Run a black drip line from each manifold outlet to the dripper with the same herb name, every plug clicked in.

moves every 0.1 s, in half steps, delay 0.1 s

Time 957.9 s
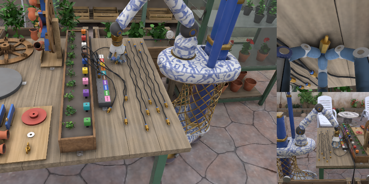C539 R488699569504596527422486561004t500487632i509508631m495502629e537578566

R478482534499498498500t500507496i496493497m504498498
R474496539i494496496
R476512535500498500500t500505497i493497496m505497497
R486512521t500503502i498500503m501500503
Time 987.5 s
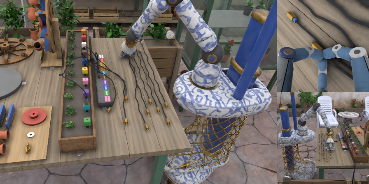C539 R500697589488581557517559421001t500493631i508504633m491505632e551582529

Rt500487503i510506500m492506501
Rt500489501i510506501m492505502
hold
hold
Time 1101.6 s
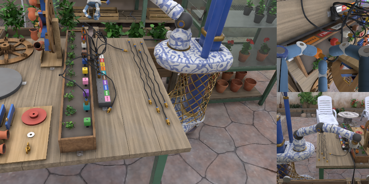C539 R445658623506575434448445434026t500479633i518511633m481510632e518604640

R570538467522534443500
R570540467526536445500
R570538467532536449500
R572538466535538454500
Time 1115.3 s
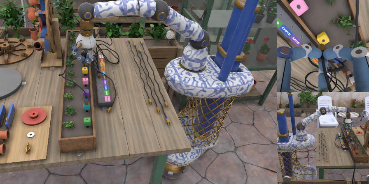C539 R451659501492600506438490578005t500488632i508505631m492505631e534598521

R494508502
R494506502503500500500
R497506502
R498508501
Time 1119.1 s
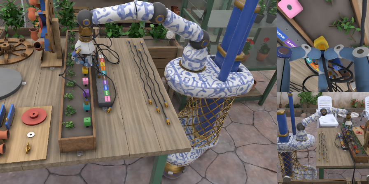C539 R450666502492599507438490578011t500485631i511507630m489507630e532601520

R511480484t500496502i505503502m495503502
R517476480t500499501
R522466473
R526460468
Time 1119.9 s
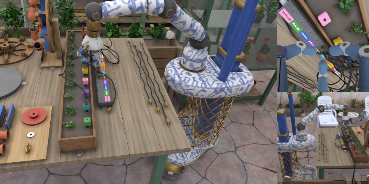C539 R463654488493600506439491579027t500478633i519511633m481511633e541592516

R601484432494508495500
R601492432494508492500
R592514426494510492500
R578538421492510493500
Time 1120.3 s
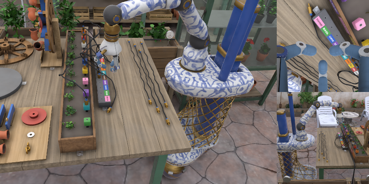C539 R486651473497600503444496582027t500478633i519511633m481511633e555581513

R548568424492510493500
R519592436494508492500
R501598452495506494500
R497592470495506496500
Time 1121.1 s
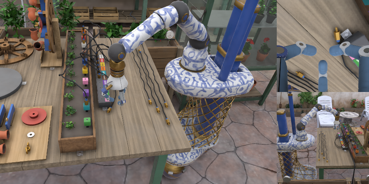C539 R494683454505600496452506588027t500478633i519511633m481511633e553591502

hold
hold
hold
R489516506502502506500t500498500i502501500m498501500
R479534508503502510500t500493500i506503500m493504500
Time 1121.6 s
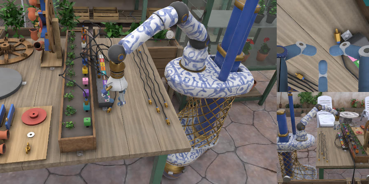C539 R494684454504600496452505588028t500478633i519511633m481511633e552592502

R475540506504500512500
R478540507506500511500
R485536504504502509500
R494532502
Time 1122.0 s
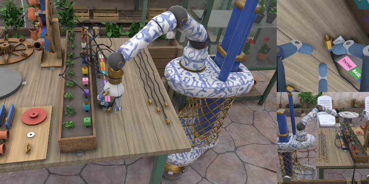C539 R489693456496600499453498588041t500472633i524514633m475515633e551595499

R498528501
R503526500500498500500
R516518501500494500500
R531506502500490500500
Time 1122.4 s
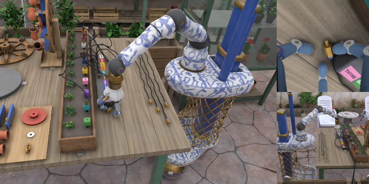C539 R489699456495600500452498588042t500471633i525514633m475515633e551598497

R542500503500486500500
R546498505500482500500
R547498510500482500500
R550498513500482500500
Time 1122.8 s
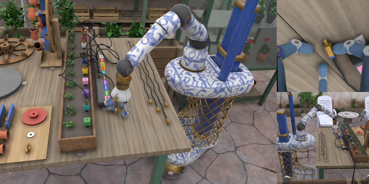C539 R498699457494600499442498582042t500471633i525514633m475515633e555593498

R551500514500480500500
R549500516502480499500
R546498518502480499500
R543496518500480497500
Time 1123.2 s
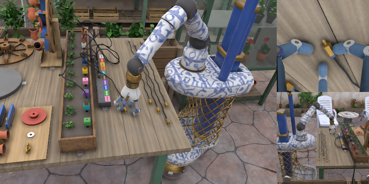C539 R509699461494600498431497572042t500471633i525514633m475515633e560586501

R523476510497488492500
R498458507492498483500t500504500i497498500m503498500
R482468509478514474500t500506500i495497500m505497500
R477486512465528466500
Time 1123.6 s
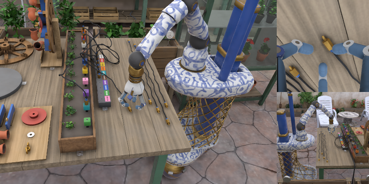C539 R512694463503600493427507568038t500473633i523513633m476514633e561581507

R474498515457534462500t500504500i496498500m505497500
R475504516454536465500t500500498i496498498m503498498
R478506514457534470500t500507495i488493492m511494493
R482506513465528474500t500499500i499499500m501500500
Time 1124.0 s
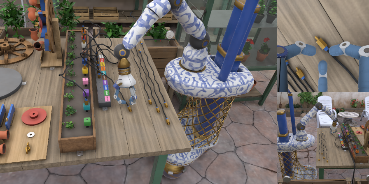C539 R508693465522589460452545575027t500478632i518510632m481511632e547583521

R489502508480516483500t500504498i494497497m506496497
Rt500498502i505503503m496502503
hold
Rt500498502i505503503
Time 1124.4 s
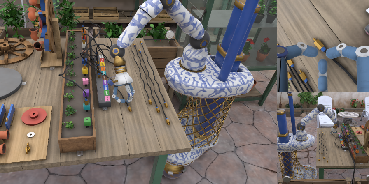C539 R506693465526581447464559573020t500480631i514508630m485509631e540586529

R502502499498502501500
R510510487498506501500
R519520478500510500500
R517524480500508500500
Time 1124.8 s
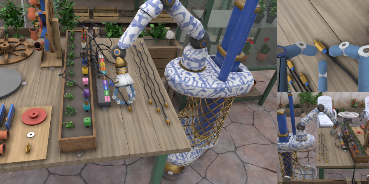C539 R507695464524581446466559573026t500479632i518510633m482510632e540586529

R512524489500506500500
R505514494
hold
R502504499m500501501
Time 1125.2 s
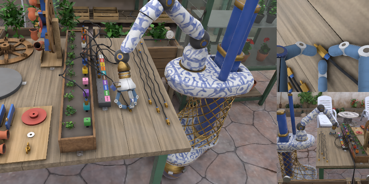C539 R509698461522581445469559575026t500479632i518510632m482510632e539587528

hold
R502502499t500503500i498499500m502500501
Rt500505500i496498500m504499501
R502500499t500505500i496498500
Rt500504500i496498500m504498500
Rt500504500i496498500m505498500
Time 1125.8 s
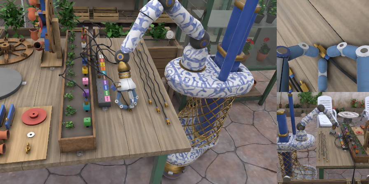C539 R510698461522581446469559575017t500484632i515508632m485508633e539587528

Rt500504500i496498500m505498500
R500502500t500499500i499500500m501500500
Rt500502498i495498496m504498496
R500500497
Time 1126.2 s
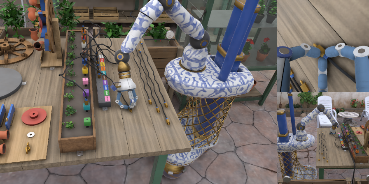C539 R509698461522581445469559575012t500486632i513507633m488507633e539587528

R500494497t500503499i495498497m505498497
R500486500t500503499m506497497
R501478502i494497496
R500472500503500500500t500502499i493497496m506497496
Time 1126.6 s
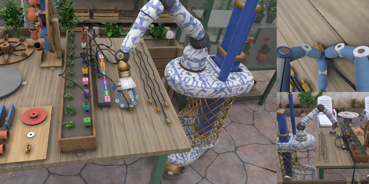C539 R510696461522581445469559575010t500488631i512506632m489506632e540587528

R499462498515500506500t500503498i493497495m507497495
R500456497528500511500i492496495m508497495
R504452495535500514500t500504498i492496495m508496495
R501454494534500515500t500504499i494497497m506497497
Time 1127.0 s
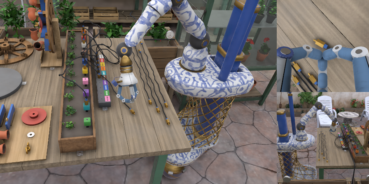C539 R510688461517589457466546582002t500490630i507504629m493503629e548581524

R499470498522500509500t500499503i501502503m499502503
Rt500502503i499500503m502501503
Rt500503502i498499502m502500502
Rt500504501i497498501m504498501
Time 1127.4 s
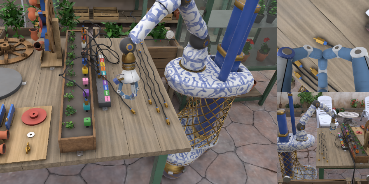C539 R509683461512594469464533587001t500491633i508504632m493504632e556577519

Rt500501499i499499499m501499499
R498506504494500499500t500499499i501501499m499500499
R498516507486500495500t500493499i506503499m494503499
R497524510484500492500t500488501i510506500m490506500
R496524511482500493500t500489500i509506500m490506500
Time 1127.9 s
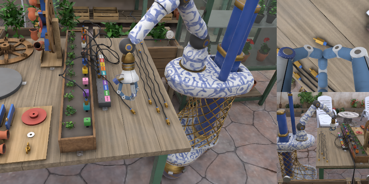C539 R509685462514593465465538586004t500490633i509505632m492505633e554578520

R497524510482500493500i506504500
R498526511482500493500t500498499
R496524511482500493500
R497522510482498493500
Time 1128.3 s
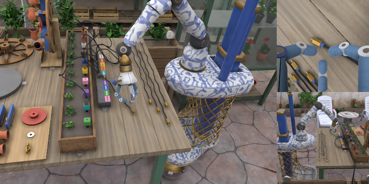C539 R509691463519586453467551580025t500479633i518510633m482510633e547581526

R498516507486498495500
hold
hold
R507504490502492499500
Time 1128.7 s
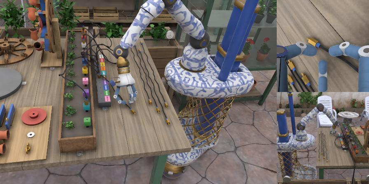C539 R508694465522581446468559574026t500479633i518511633m482510633e541585530

R514508479502482499500
R519510468500476500500
R520510467500476500500
R516516475500480500500
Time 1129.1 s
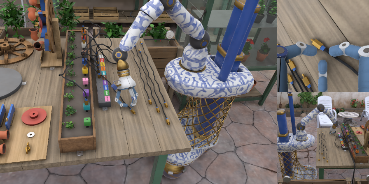C539 R511695461529581449460559571026t500479633i518511633m482510633e540587526

R511518484500488500500
R504512492
hold
R502502499
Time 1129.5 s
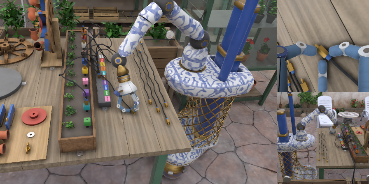C539 R514698457534581452453558566026t500479633i518510632m482510633e538591523

R502502499499500498500
hold
Ri501500501
Rt500504500i498499501m503499500
Rt500506500i496498500m504498500
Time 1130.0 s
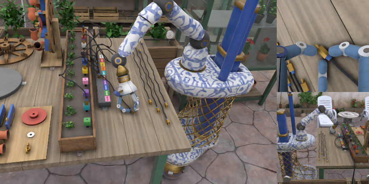C539 R514698457534581452454559566026t500479633i518510632m482510633e538591523

Rm504498500
Rt500504500i495498500m504498500
Rt500504500i496498500m504498500
Rt500499500i499500500m501500500
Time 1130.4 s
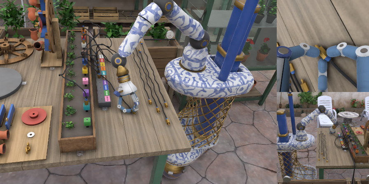C539 R514698457534581452454559566016t500485633i514508633m485508633e538591523

Rt500502498i496498497m504498497
R500504500m505498496
R500500500
R502494499m504499498
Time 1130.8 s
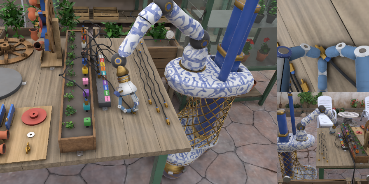C539 R514698457534581452454559566014t500486631i514507632m487507632e538591523

R503486498
R504478495t500501499i495499497m505499497
R504472492504500502500t500502499i494498497m506498497
R507462490514500509500t500502499i494498496m506498496
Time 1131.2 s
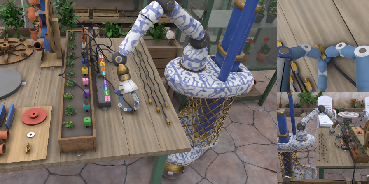C539 R514695456534581452454559566013t500487631i514506632m487506632e539590523

R510454487525500516500i493497495m507497496
R511452484531498522500t500502499i492497495m508497495
R509456486531498522500m509497495
R504472492520500513500t500502499i490497494m509497494
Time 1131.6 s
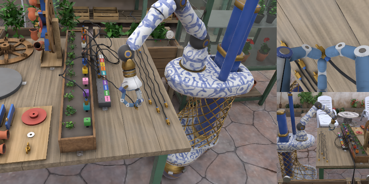C539 R516686454523592469447539575011t500489630i514506632m487506632e551582517

R500488497t500502499i489496493m510497493
Rt500502499
Rm511497493
R502496503501498502500
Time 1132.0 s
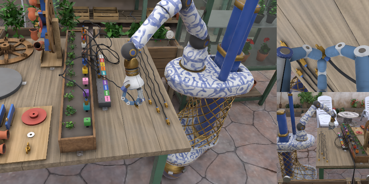C539 R516684453519595474446533577011t500490629i514506632m487506632e556580514

R506478521506490508500t500501500i489497492
R511456542512480513500
R516438558517470520500
R518430567521464522500
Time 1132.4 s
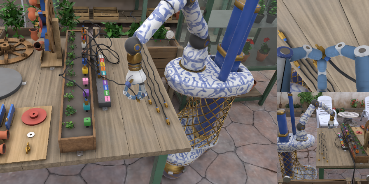C539 R518677460515597481435524573010t500490629i514506632m487506632e560576516

R516428575521460522500t500501501i488497492m511497492
R510432580518454521500
R500436587514446522500m512497492
R494440592510440520500
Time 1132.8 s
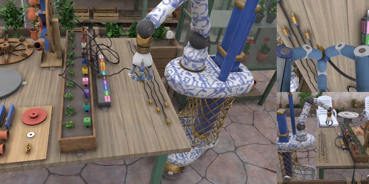C539 R520662477500600496413502549010t500490630i514506632m487506632e573566526

R486446598508436517500m512498492
R480450600505432516500
R476452601505430516500
R471454602503434518500t500500501
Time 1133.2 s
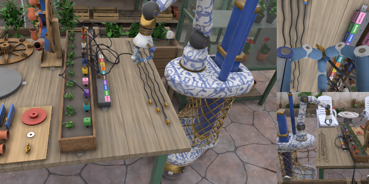C539 R516651498488599496401488502010t500490630i514506632m487506632e585560540

R463460600500440517500
R453466598499446518500
R442472593496454518500i488498492
R434478592493462520500
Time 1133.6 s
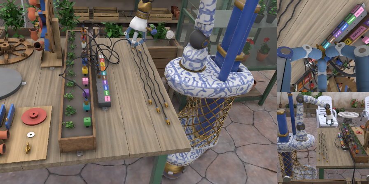C539 R506642519478597487412474460011t500489630i514506632m487506632e594559549

R430484590490466520500
R428486587490470520500
R423490580490474520500
R420496570490478520500i487498491
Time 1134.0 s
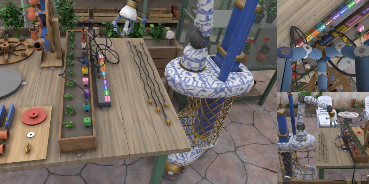C539 R490639537470591472429459443011t500489630i514506632m487506632e588559550

R415504554490484523500
R415512536488492524500
R417520520488502524500
R419526506490508523500
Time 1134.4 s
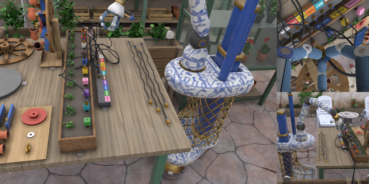C539 R470640547459582460442443442011t500489630i514506632m487506632e572563549

R420528497490510523500
R421528494488510521500
R428526494490510520500m513499491e453526500
R438522494490510517500t500500501
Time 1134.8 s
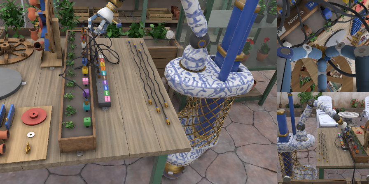C539 R452645547444571457448430451011t500489630i514506632m487506632e560568551

R465512494494506512500
R489504496
Rm513499492
hold
